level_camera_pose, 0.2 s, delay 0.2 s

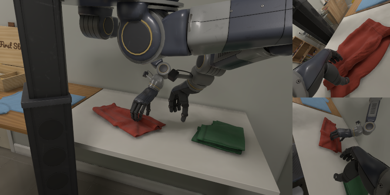R 136 309 640, 1 100 -1, -35 1 94, 60, tips 15 9 124, 21 85 126, 4 84 125, -12 85 122, -28 87 109. L 3 427 838, 0 100 0, 77 0 64, 66, tips 15 -5 125, 21 -84 126, 4 -88 126, -13 -87 121, -27 -84 109. Base. Camera 462, 3 37 93, 100 -7 0
R534577410501600499465501594060t500500500i500500500m500500500r500500500l500500500 L501607459500600500577500564066t500500500i500500500m500500500r500500500l500500500 B500500500

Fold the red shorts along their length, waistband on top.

Rt500499500 L502602460500600500577501564048t500492500i500507500m500510500r500508500l500505500
